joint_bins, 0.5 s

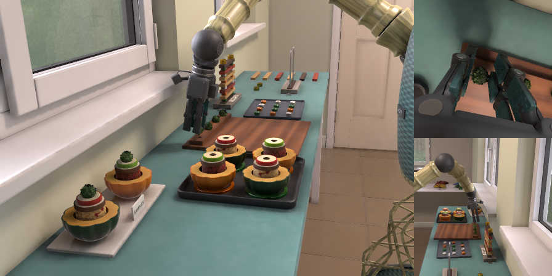R joints 130 17 45 102 -67 -55 78, 764 -20 66, 20 -4 -98, -20 -98 0, 28. Torso joints 424. Camera 571 1182 431, 12 -94 -32, -99 -12 -4

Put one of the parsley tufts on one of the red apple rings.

142 117 147 126 146 110 135 61 127
